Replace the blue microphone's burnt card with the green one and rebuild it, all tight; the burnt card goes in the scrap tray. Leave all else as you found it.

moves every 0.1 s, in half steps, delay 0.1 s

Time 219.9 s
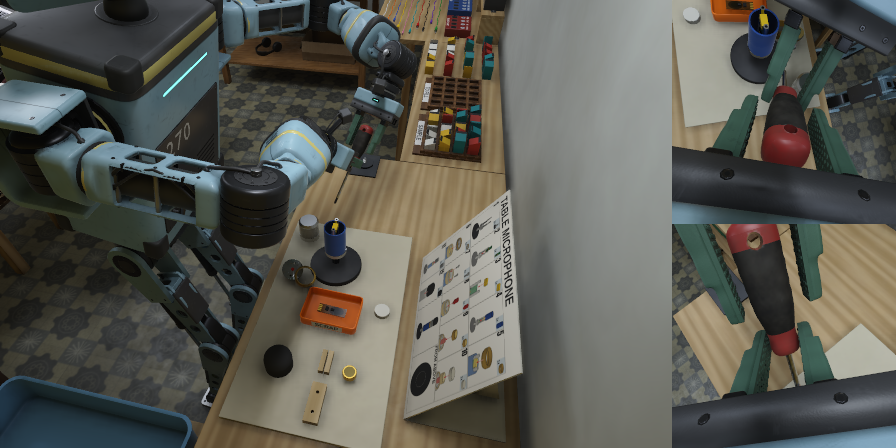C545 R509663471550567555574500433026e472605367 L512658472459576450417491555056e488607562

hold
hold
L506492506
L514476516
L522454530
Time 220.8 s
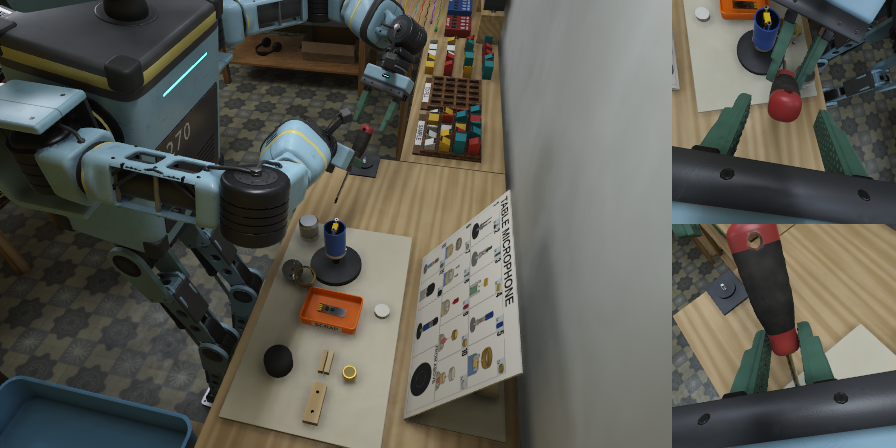C545 R509663471550567555574500433026e472605367 L518644483461579453418492556060e486599565

R484496460478500520500 L494468558532524464500
R476492440466502530500e496416500 L490472558534524460500
R468492428460502538500e494444494 L490476552530522464500
R462492420456502542500e494474490 L492478548528520468500
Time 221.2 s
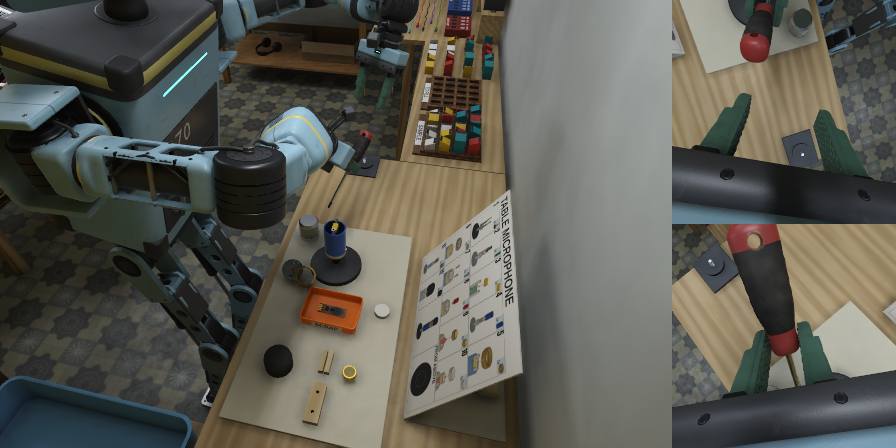C545 R506662463541580544574499433026e472594367 L517637494476594475426498567060e483593568

R456498414460512544500 L494480544528520470500
R452502410468530540500 L494476538524518472500
R450514412484554532500 L496486526516512482500
R452526418496574522500
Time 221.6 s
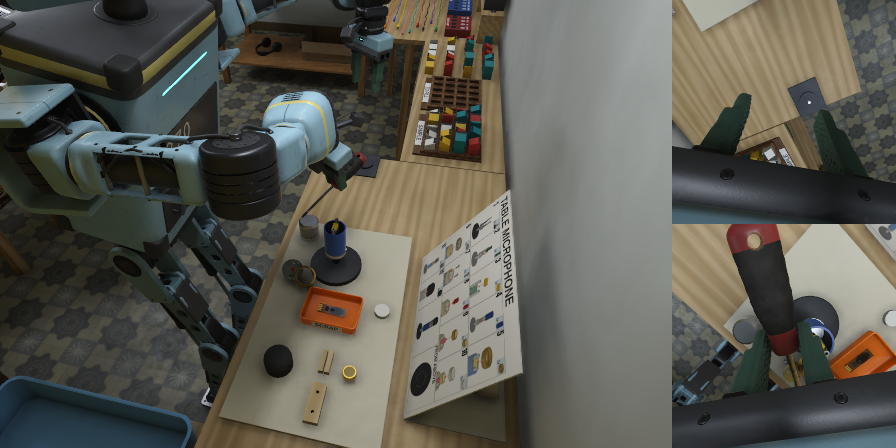C545 R497661445516597516566502425026e470588364 L516633503497600497437500578060e479589572

R454534420502584516500 L500500500502500498500
R452538424504586514500e472512438
R452538426504586512500e470512440
R452538426502586510500
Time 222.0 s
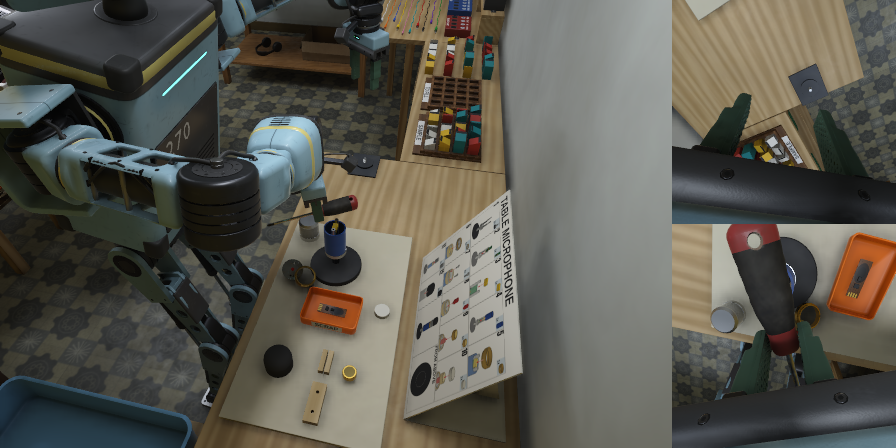C545 R486669425508599509503509400026e463591348 L516632505500600500438500579060e479589572

R452538426502586508500
R454536426502588508500
R452538426500588508500
R452538426500586508500e448524444
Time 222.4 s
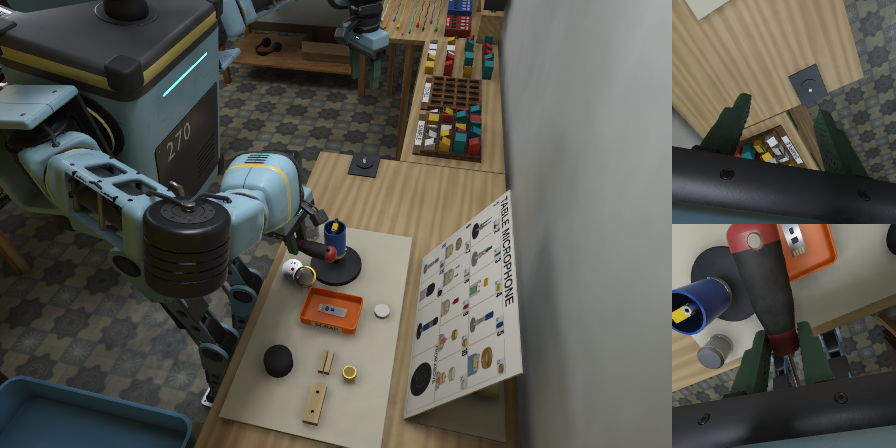C545 R477677411506600506447509416026e456596337 L516632505500600500438500579060e479589572

R452538426500586506500e442524444
R452536426498588506500e436528446
R452540428498588506500e434532452
R458542432498586504500e434530458
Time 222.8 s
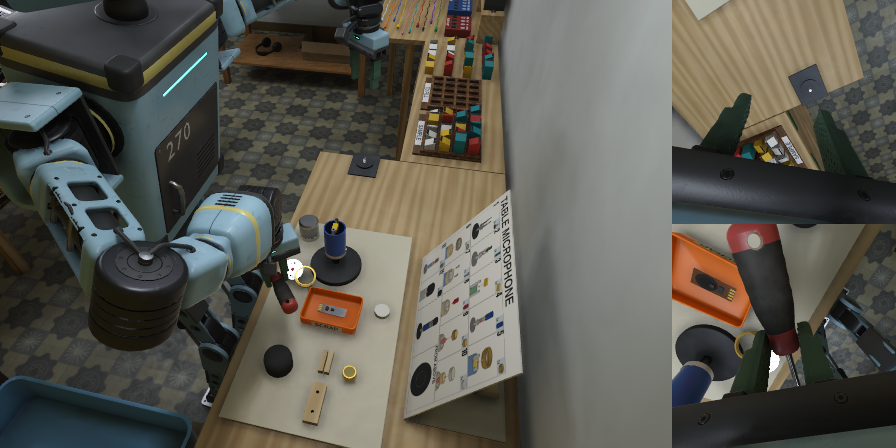C545 R465686393503600502403503475026e439604322 L516632505500600500438500579060e479589572

R462554444498570504500e446534470
R470568456498548504500e462538482
R482580474498526502500e484544498
R492588488e504546510
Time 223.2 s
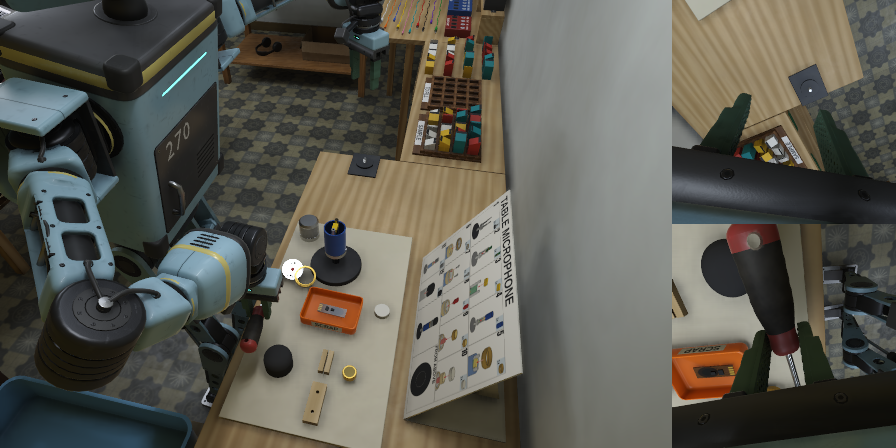C545 R458700381500600500402500521026e431612318 L516632505500600500438500579060e479589572

R498570498
R500546500
R502524500500500498500
R500516500
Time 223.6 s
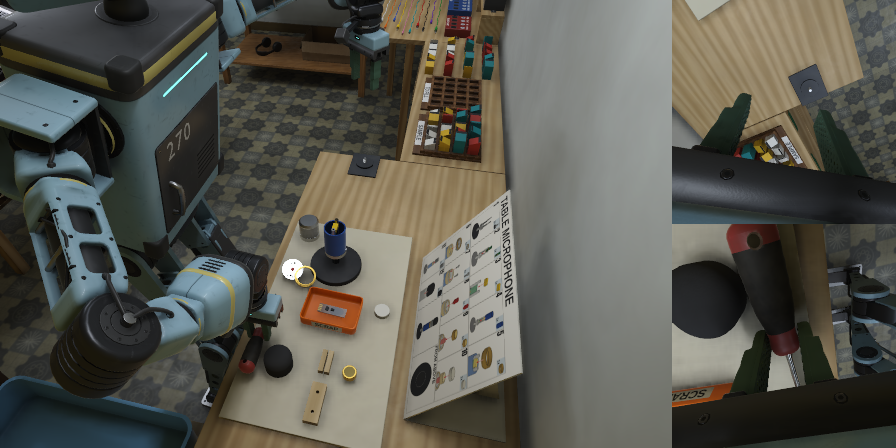C545 R458713381500600500403500523026e433618320 L516632505500600500438500579060e479589572

R500512500
R500512500 L500500500
R500508500
hold
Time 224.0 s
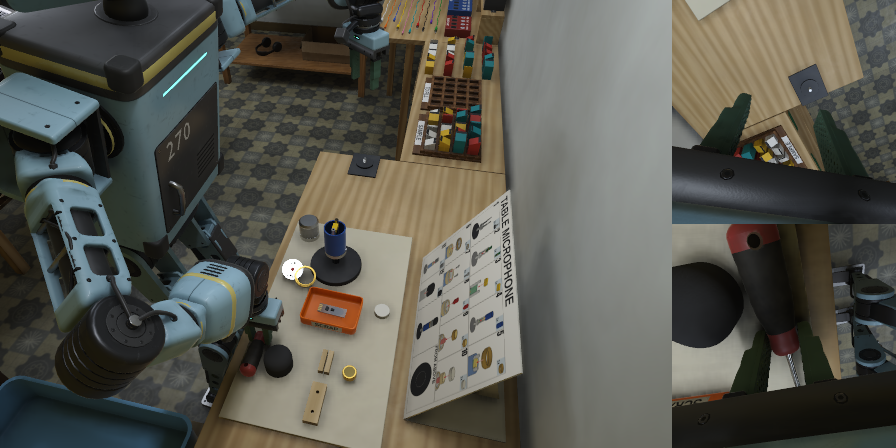C545 R458716381500600500403500523026e433620321 L516632505500600500438500579060e479589572

hold
R500500500
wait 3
R500500500500500500514
hold
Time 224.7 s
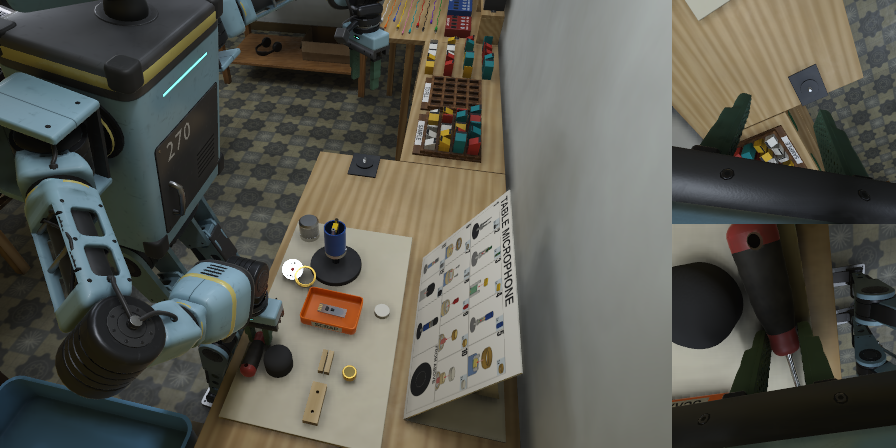C545 R458716381501600500403501523026e433620321 L516632505500600500438500579060e479589572

hold
hold
R500496500
R500480500
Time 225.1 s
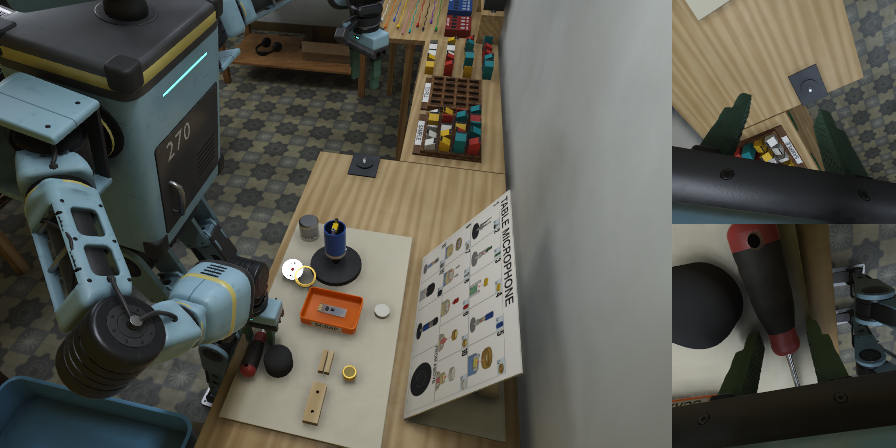C545 R458716381501600500403501523040e433620321 L516632505500600500438500579060e479589572

R502460502500500500528
R506448508502498500500
R510446518506494500500
R524458542516482500500
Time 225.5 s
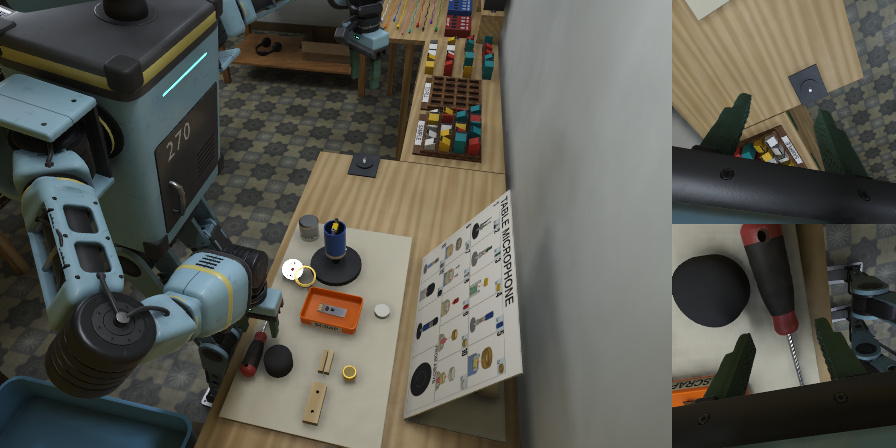C545 R459707382501600501402501522065e432616319 L515632505500600500438500579060e479589572

R536474564526468502500e530484514
R544484578532460502500e540492524
R546490586534460500500e542504528
R544502582530466500500e544514534
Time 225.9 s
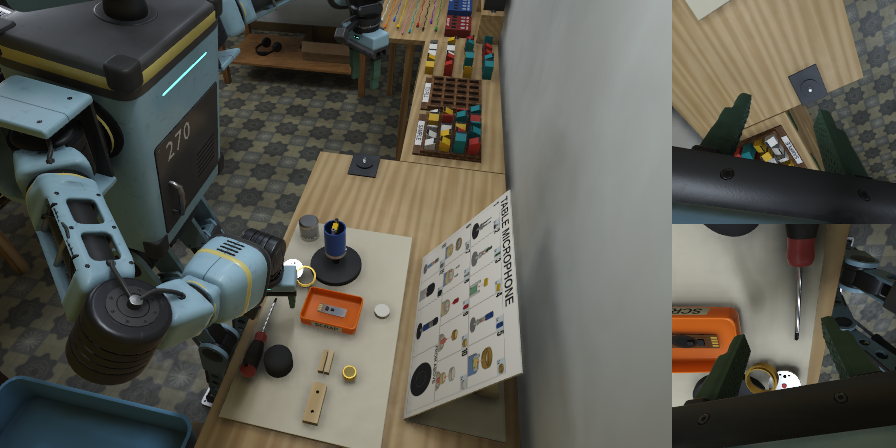C545 R468701399497597524400498493068e440613324 L516632505500600500438500579060e479589572

R540512574524474500500e544522538
R538516570520476500500e542526542
R536520566520478500500e538530542
R532516554516482498500e528526536
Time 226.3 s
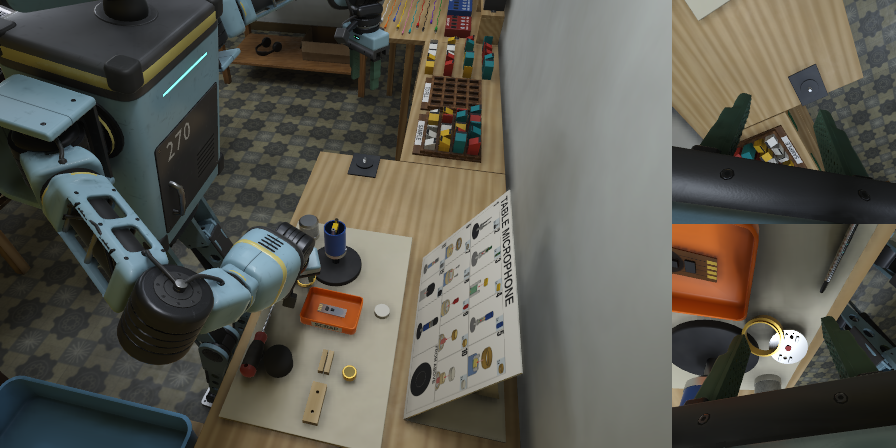C545 R475703413491593537403500476068e447617331 L516632505500600500438500579060e479589572

R522512538512488498500
R510506520506494500500
hold
hold
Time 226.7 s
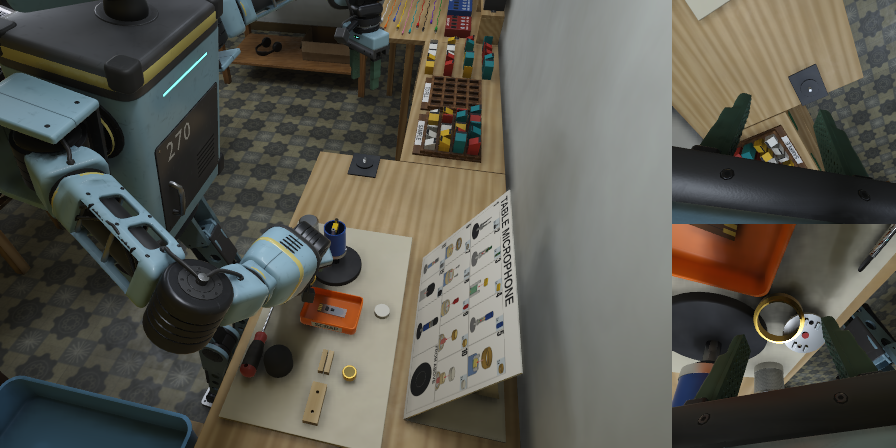C545 R479705420488590543405503469068e452622337 L516632505500600500438500579060e479589572

R500500500
R502502500500498500494
R504514502502494502500
R506524504504490504500
R502526506504492504500
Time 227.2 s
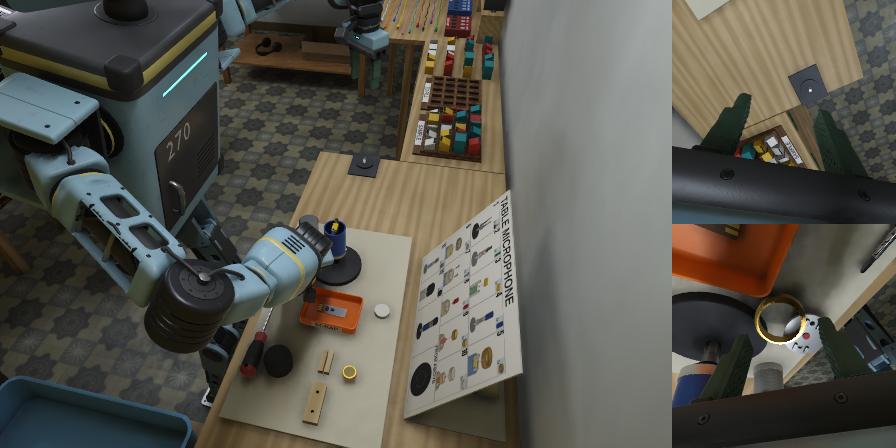C545 R480707420487589543406502467062e452623338 L515632505500600500438500579060e479589572

R498522508
R498518508
R498514506
hold
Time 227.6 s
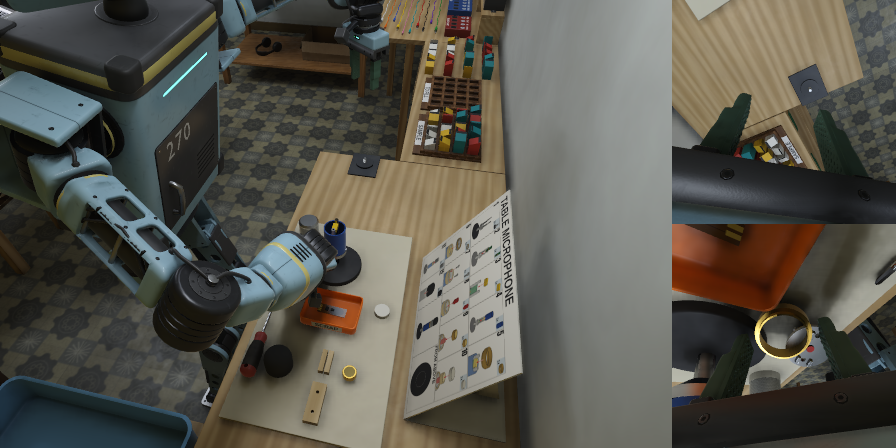C545 R480712422484588544407501463062e453627340 L516632505500600500438500579060e479589572

R500502500
hold
R500502500500500500460
R500502500500500500460
R500502500500500500460
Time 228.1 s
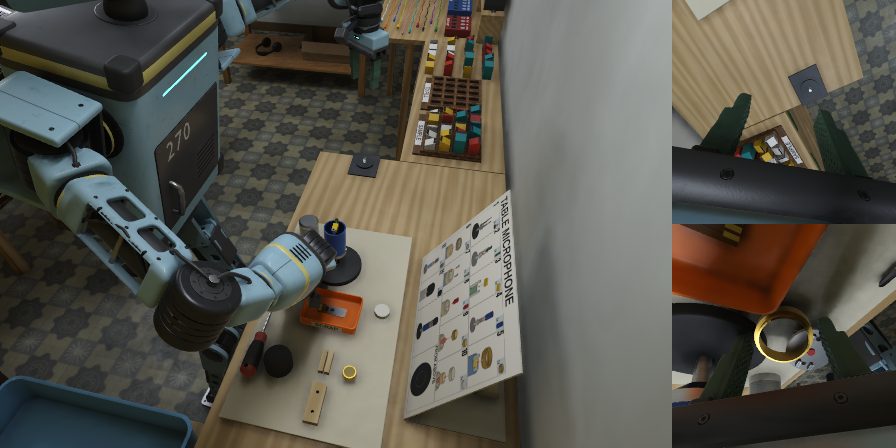C545 R480712422485588544407502464054e453627340 L515632505500600500438500579060e479589572

R500500500500500500460
R500500500500500500490
R500500500498500500490
R500500500500500500490
hold
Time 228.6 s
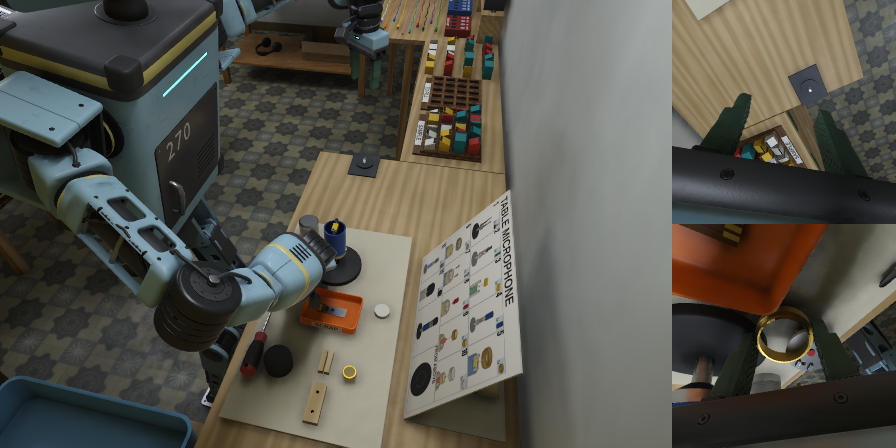C545 R480712422485589544407502463051e453627341 L516632505500600500438500579060e479589572

R500500500500500500500
hold
hold
R502492496
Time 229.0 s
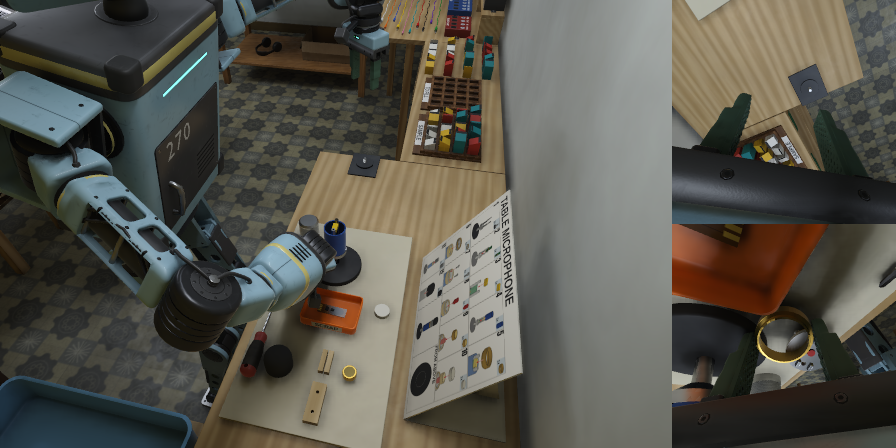C545 R480713422485589544407502464051e453627341 L516632505500600500438500579060e479589572

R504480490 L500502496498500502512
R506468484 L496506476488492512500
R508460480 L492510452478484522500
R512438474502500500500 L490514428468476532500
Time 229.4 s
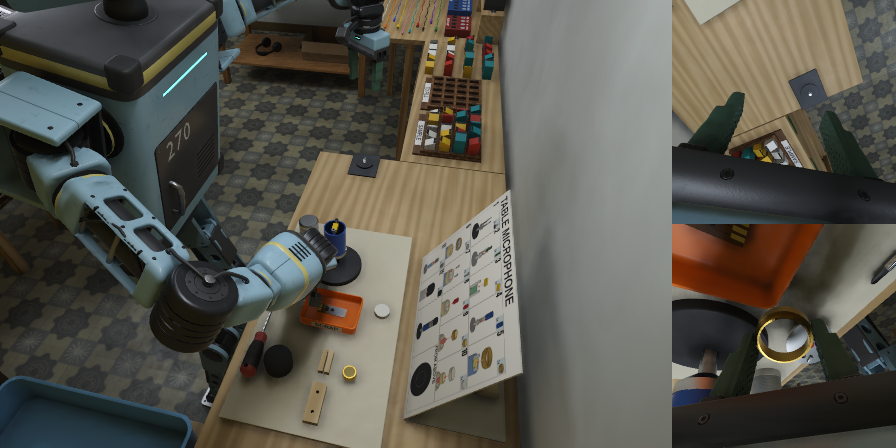C545 R481707419485589544407502463051e451623337 L515633501494600494435501576072e481590571

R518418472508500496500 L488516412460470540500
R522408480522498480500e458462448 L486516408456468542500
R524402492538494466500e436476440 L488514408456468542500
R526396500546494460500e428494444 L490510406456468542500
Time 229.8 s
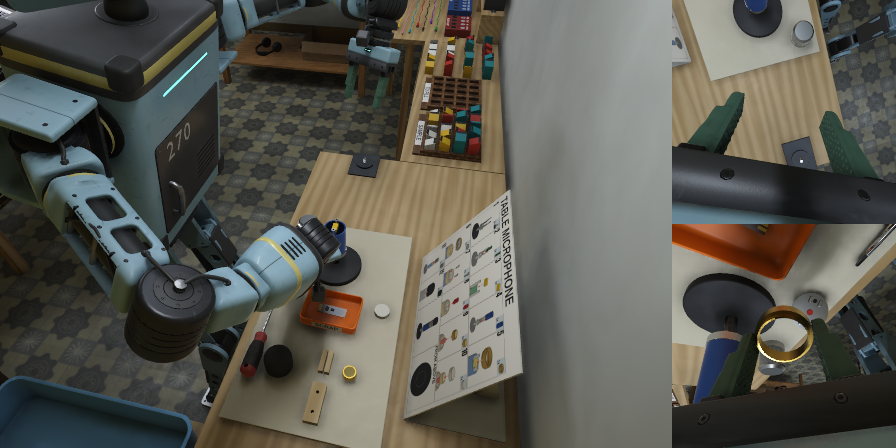C545 R484692415491586550408511463051e446617330 L513636485474590466421500562072e484595567

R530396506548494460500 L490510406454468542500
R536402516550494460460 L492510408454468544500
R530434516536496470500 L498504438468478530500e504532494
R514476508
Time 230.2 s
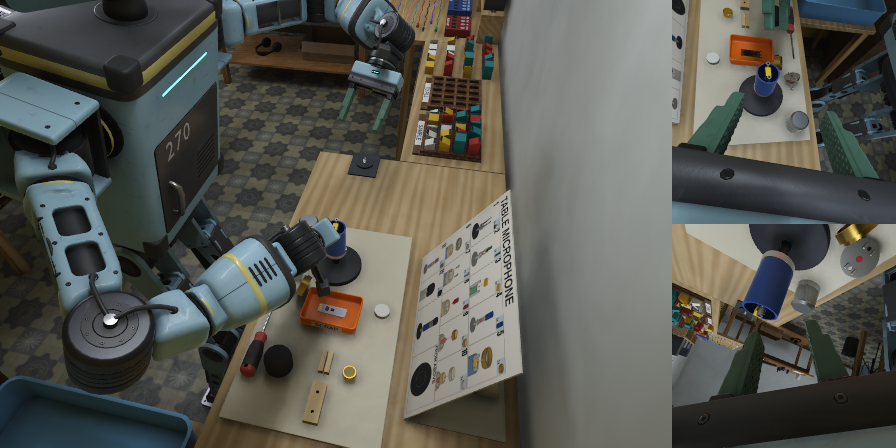C545 R491669416511563577419551470035e432618320 L511638464461562432410489542072e487605564

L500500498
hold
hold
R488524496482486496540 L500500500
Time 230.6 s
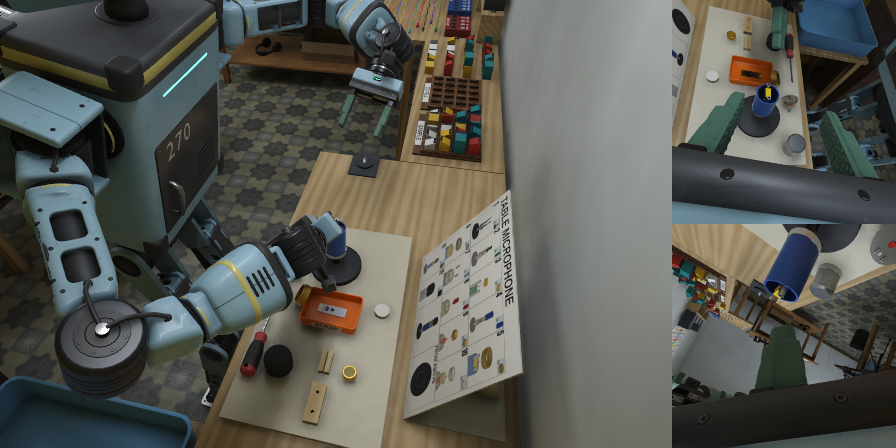C545 R492666417514557581422557473000e431619319 L511638461461557428409487539072e487606564

R474548490462472492540
R468560488450466490540
R466566484446462490540
R466568482444460490535
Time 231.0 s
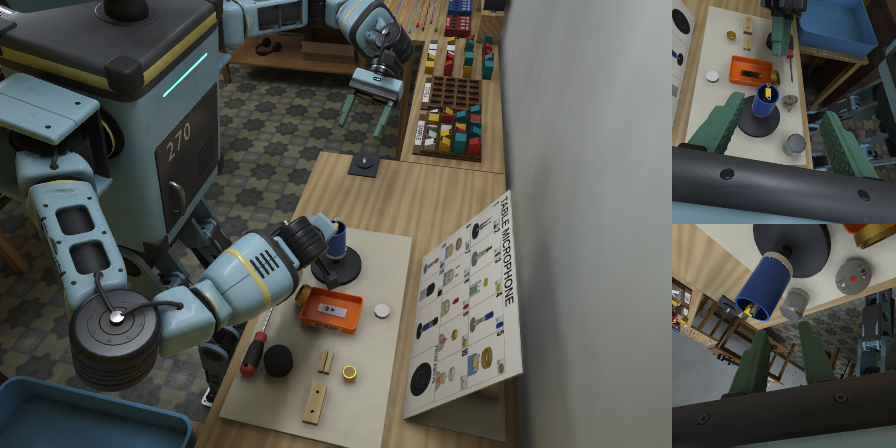C545 R488675415505574567432551448035e436616322 L511638461461557428409487539072e487606564

R466566482442462490500e560478542
R468562480442462488500e562480550
R472560480444462488500
R476552482452466490500
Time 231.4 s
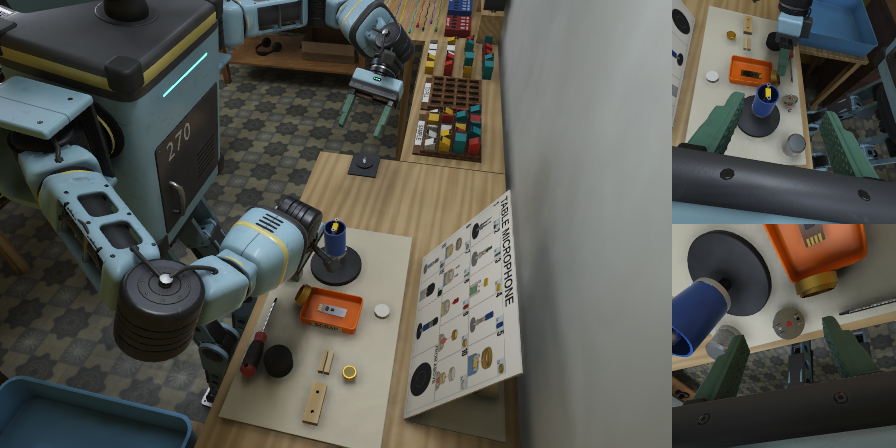C545 R479691411498597524459521411070e451612334 L511638461461557428409487539072e487605564

R480540486460472494500
R490522492476484496500
R498506498
hold
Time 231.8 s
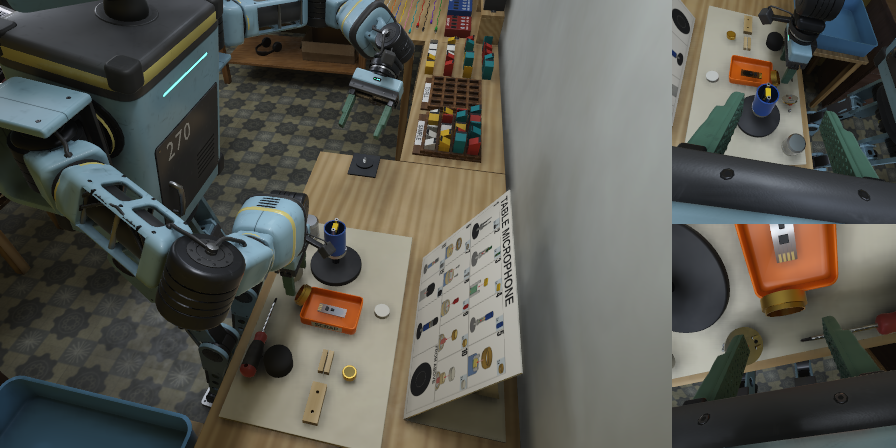C545 R476699408500600500476500403070e457613340 L511638462461557428409487539072e487606564

hold
R504522498500502500496
R510542496500504500500
R508546496
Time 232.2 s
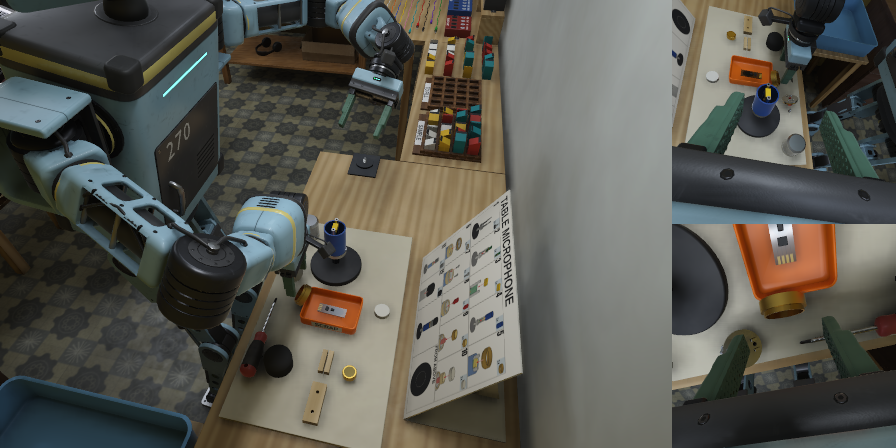C545 R477700408500600500475500403066e457614341 L511638461461557428409487539072e487605564

R506538496
R504534496
R502528500
R500522500
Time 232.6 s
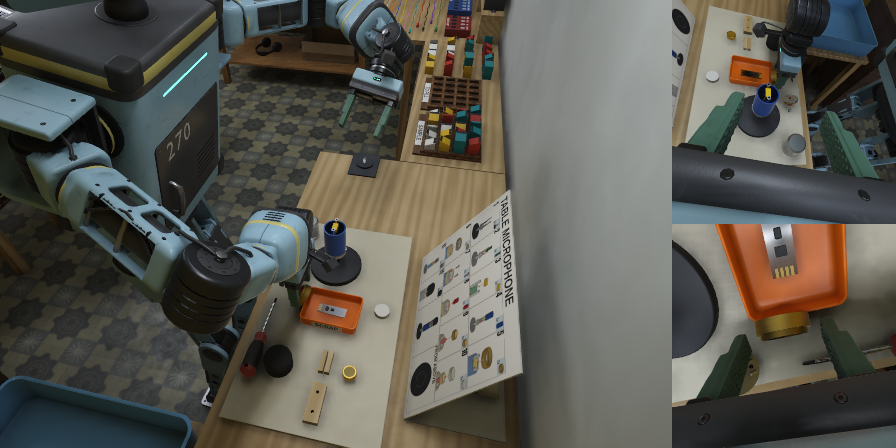C545 R478710407500600500474500404066e457620343 L511638461461557428409487539072e487606564

R500514500
R500508500
hold
hold
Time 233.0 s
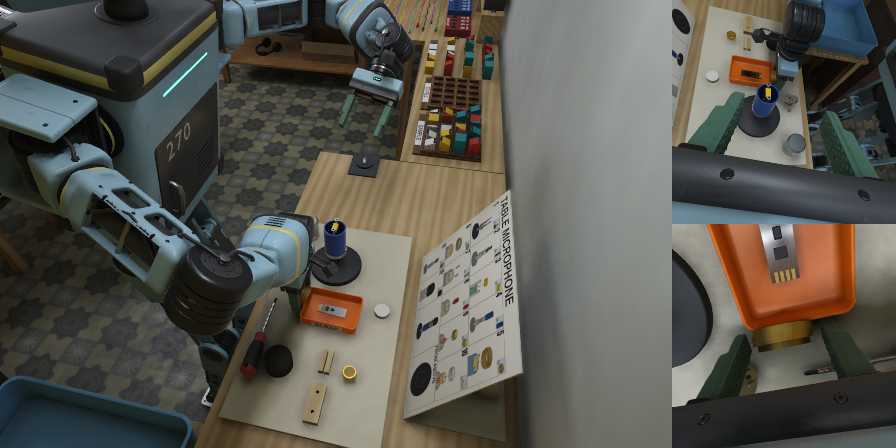C545 R478713407500600500474500404066e457621343 L511638461461557428409487539072e487606564

R500500500500500502460
R500500500500500502460
R500498500500500500460
R500498500500500498490
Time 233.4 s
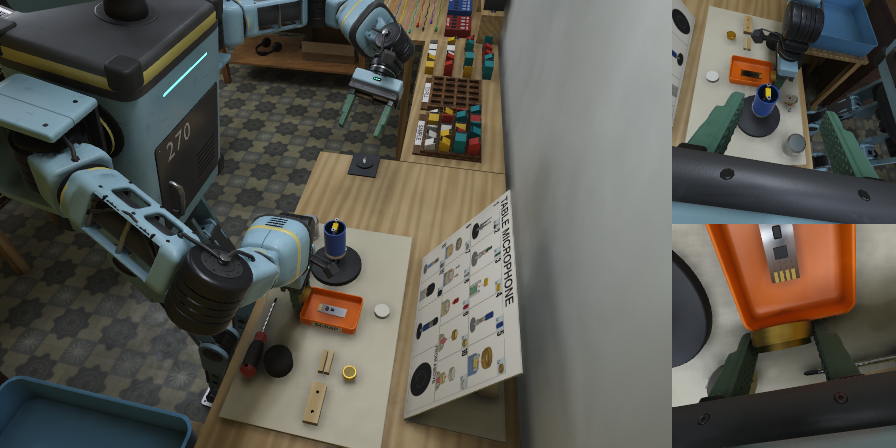C545 R478713407499600500474500404051e457621343 L511638461461557428409487539072e487606564

R502500500500500500490
R500500500500500500490
hold
R500500500
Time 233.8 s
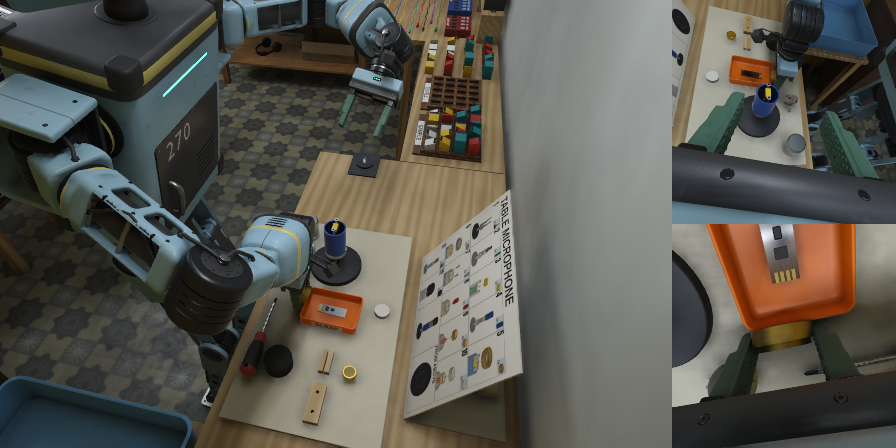C545 R478713407500600500474500404051e457621343 L511638461461557428409487539072e487606564

hold
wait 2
R500484500 L496512500508492518500
R498464500 L494524500518486536500
R498436502e502458488 L492528500522484542500
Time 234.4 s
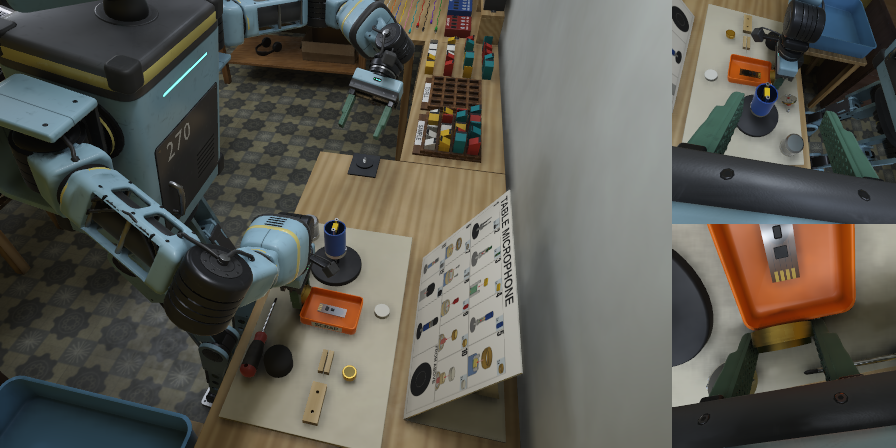C545 R478712407500600500474500403051e457621343 L510639461460556428409482537072e487606564

R496414508502498498500e504446486 L492528500522482542500
R500402524504486488500e504442488 L492528500520482542500
R506402544508470474500e504448494 L492530500520484542500
R518404562510460464500e508450506 L492524500522484542500
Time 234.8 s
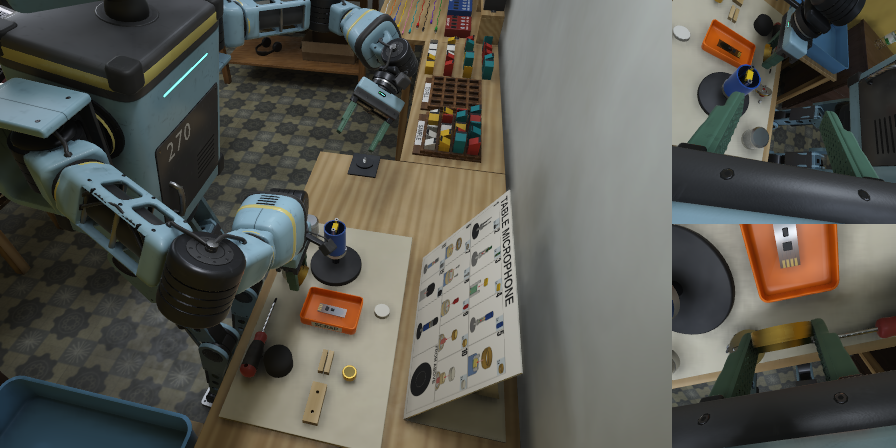C545 R478691411507600503482504402051e458607340 L509646461450552431419444517072e490608560

R524414572512456460500e512460514 L490528500522484542500
R532428580512452458500 L492528498520482542500
R540444586514450456500 L494528498522482542500
R550454594514448454500 L494526500522484542500
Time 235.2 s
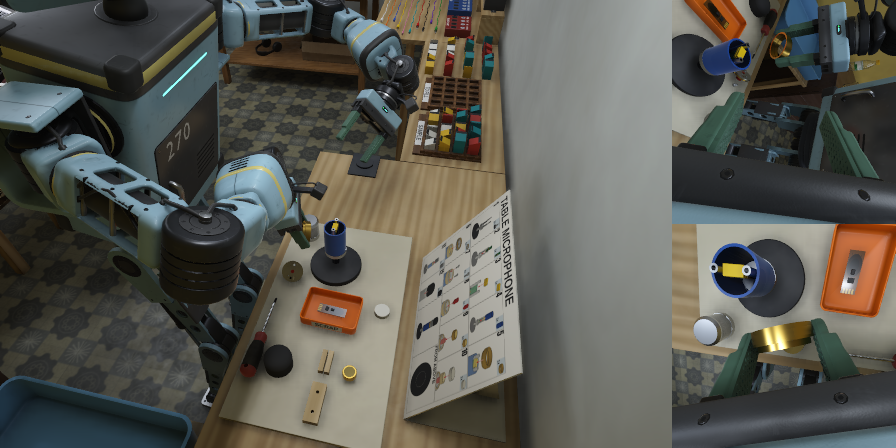C545 R482675425531594516514512402051e460601343 L507651461443547432437422499072e491610558

R554460600514446452500 L492524498520484542500
R554464602514446452500 L494524498520484540500
R550466598514450454500 L494522498518486536500
R540474580512460462500 L496514500512492520500
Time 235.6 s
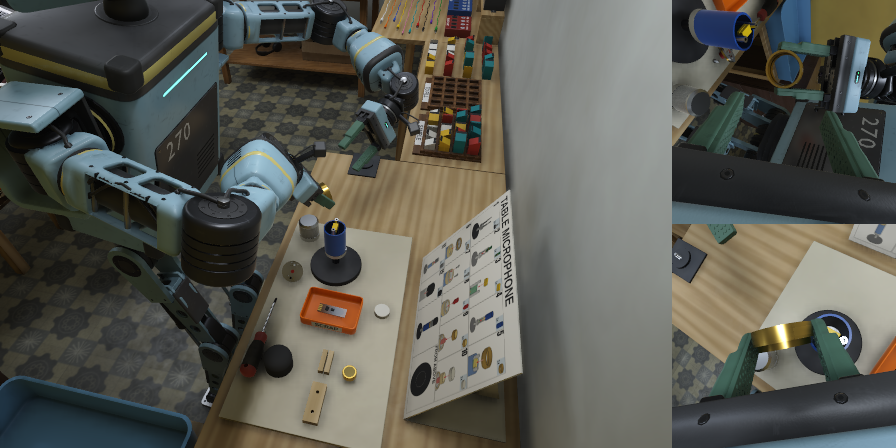C545 R493666446550576542555509417051e465602350 L505657461438539432466408479072e492613555

R528482556508470474500 L500504500504496506500e502494500
R516490528504484486500e504502508
Re502498502 L500500500
hold
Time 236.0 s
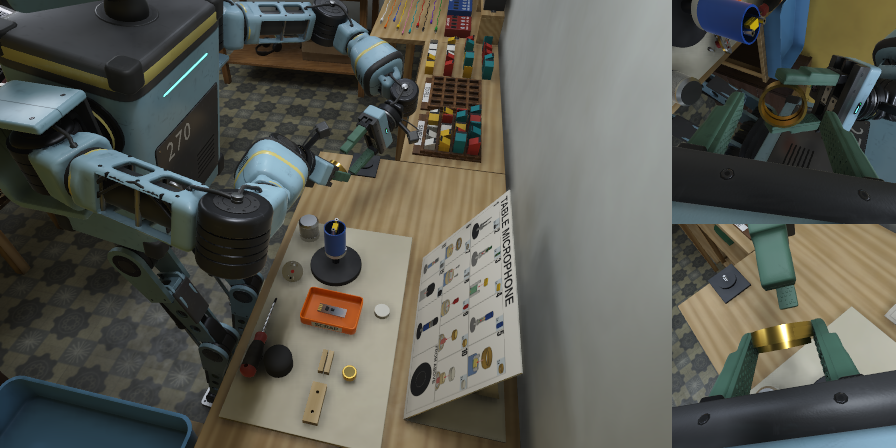C545 R500661459553562558574500432051e467604354 L505658461437536431476407473072e492613554

hold
L486504496498500500494
L472508490498498500500
L472510486498498500500
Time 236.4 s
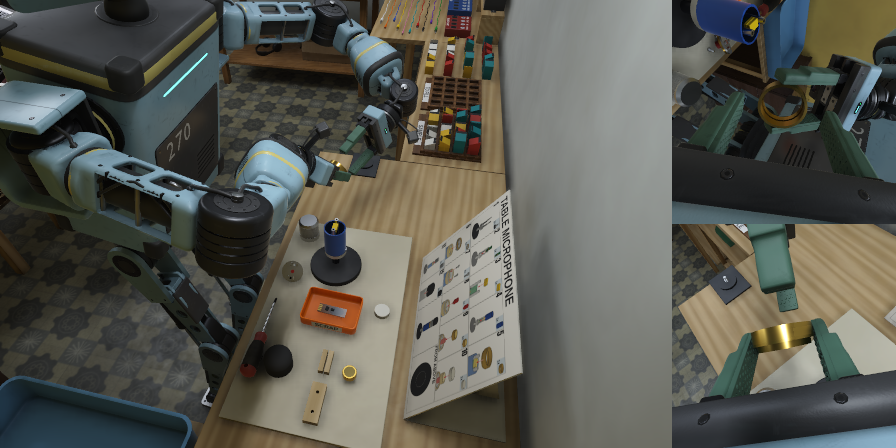C545 R500661459553562558574500432051e467605354 L503659460437535431476406474066e492614556

L480508486
L486506488
L492504490
hold
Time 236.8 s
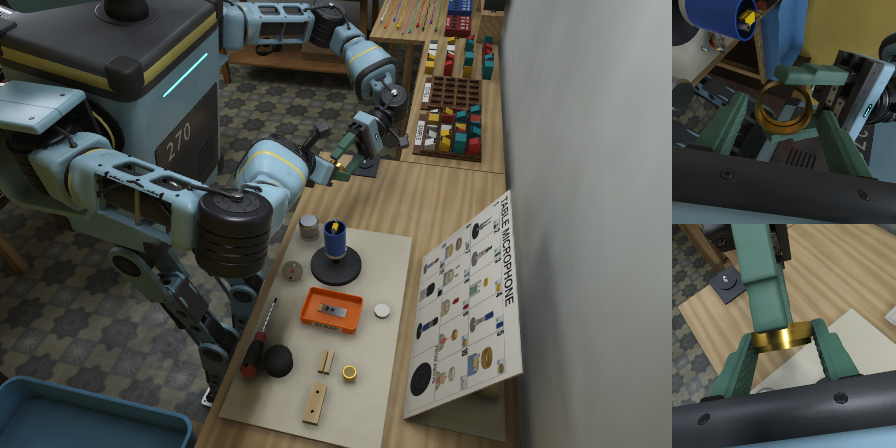C545 R500661459553562558574500432051e467605354 L499661457438535430476406474066e492615555

L498502498
L500500500500500500460
L500500500500500500460
L500500500500500500460
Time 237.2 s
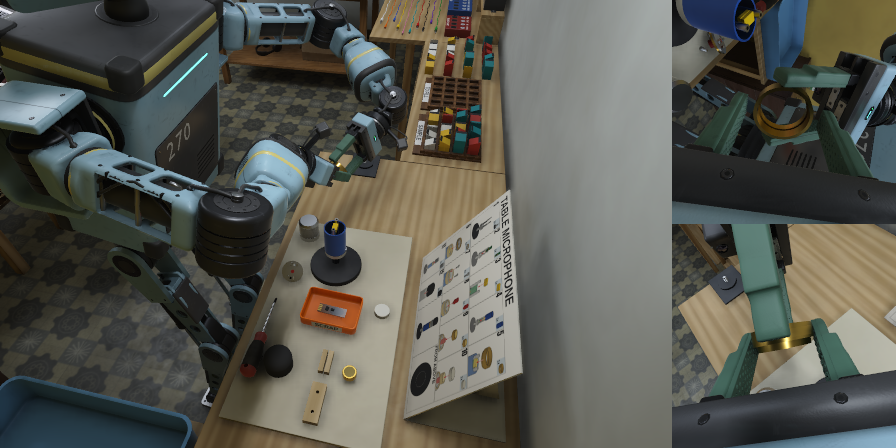C545 R500661459553562558574500432051e467605354 L499661457437535430476406474057e492615555

L500500500500500500460
L500500500500500500490
L500500500500500500490
L500498500500500500490
hold
hold
R500502500 L500500500
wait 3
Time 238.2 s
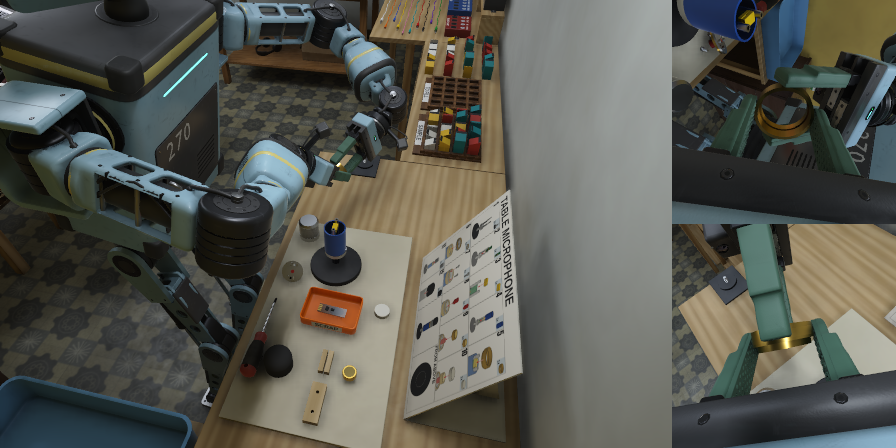C545 R500661459553562558574500432051e467605354 L499661457438535430476406474051e492615555

R500502500500500500519
hold
R500500500
hold
R494490494
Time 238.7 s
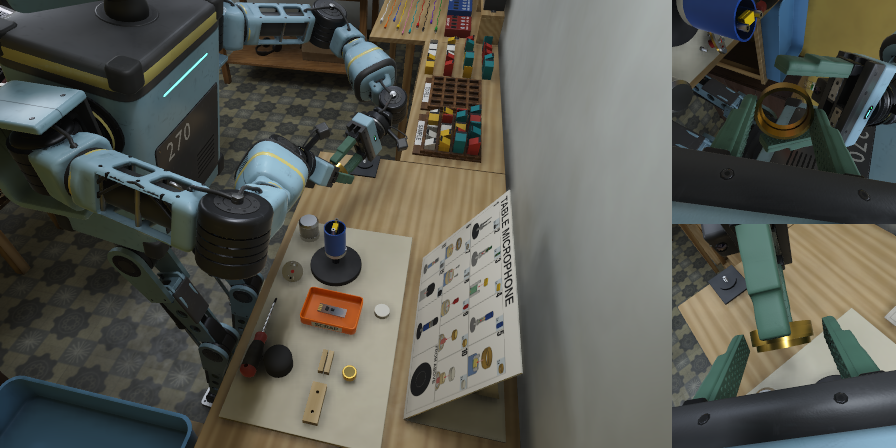C545 R500662459553562558573500432070e467605354 L499661457438535430476406474051e492615555

R482476480
R468468460500506504500
R460466442498514510500
R460476426494530522500e476454464
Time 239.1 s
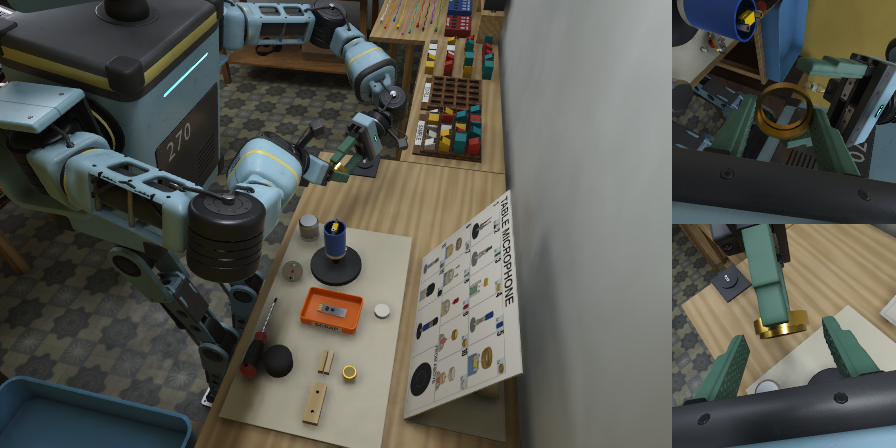C545 R496657454554562557572501431070e464602349 L499661457438535430476406474051e492615555

R462496414488552538500
R464512408486564548500
R462518406484568550500
R460518404484570550500e492470492 L500504494508496490500
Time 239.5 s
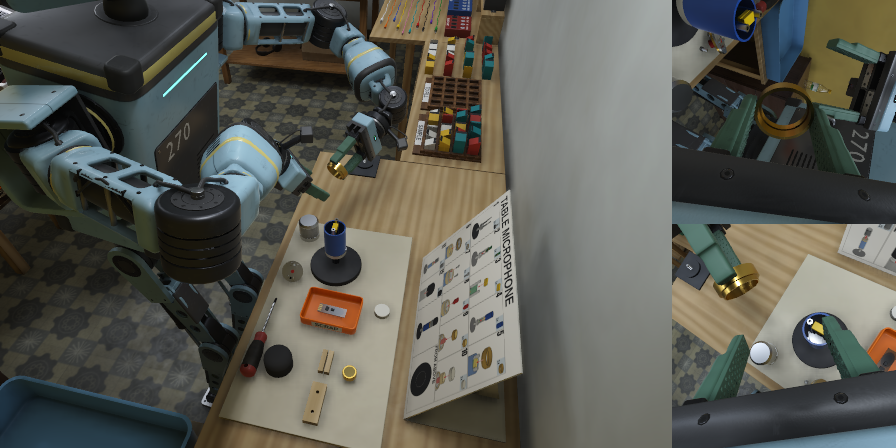C545 R486656434549582530537511408070e460592343 L499661457438535430476406474051e492615555

R458518406484570552500 L502510482524488474500
R458522414488568550500 L502514476534482464500
R462528428496568546500 L504516474538478460500e512422490
R466536442508570540500 L504516474540478458500
